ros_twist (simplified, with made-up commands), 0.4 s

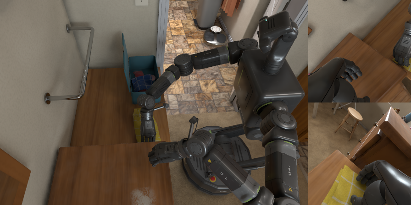R 535 121 24, 3 1 -100, -17 99 0, 35, tips 15 22 124, 21 72 125, 4 72 125, -12 73 122, -28 75 109. L 481 314 237, 0 0 -100, -99 12 0, 50, tips 15 -14 124, 21 -79 125, 4 -80 125, -13 -80 121, -27 -81 110. Base. Camera 544 628 1021, -2 -60 -80, -100 -1 3

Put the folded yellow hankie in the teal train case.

right_twist: {linear: {x: -0.001, y: -0.001, z: -0.011}, angular: {x: 0.00, y: 0.00, z: 0.00}}
right_gripper: {position: 0.035}
right_thumb: {thumb_x: 0.000, thumb_y: 0.000, thumb_z: 0.000}
right_index: {index_x: 0.000, index_y: 0.000, index_z: 0.000}
right_middle: {middle_x: 0.000, middle_y: 0.000, middle_z: 0.000}
right_ring: {ring_x: 0.000, ring_y: 0.000, ring_z: 0.000}
right_little: {little_x: 0.000, little_y: 0.000, little_z: 0.000}
left_twist: {linear: {x: 0.000, y: 0.000, z: 0.000}, angular: {x: 0.00, y: 0.00, z: 0.00}}
left_gripper: {position: 0.050}
left_thumb: {thumb_x: 0.000, thumb_y: 0.000, thumb_z: 0.000}
left_index: {index_x: 0.000, index_y: 0.000, index_z: 0.000}
left_middle: {middle_x: 0.000, middle_y: 0.000, middle_z: 0.000}
left_ring: {ring_x: 0.000, ring_y: 0.000, ring_z: 0.000}
left_little: {little_x: 0.000, little_y: 0.000, little_z: 0.000}
cmd_vel: {linear: {x: 0.000, y: 0.000}, angular: {z: 0.000}}
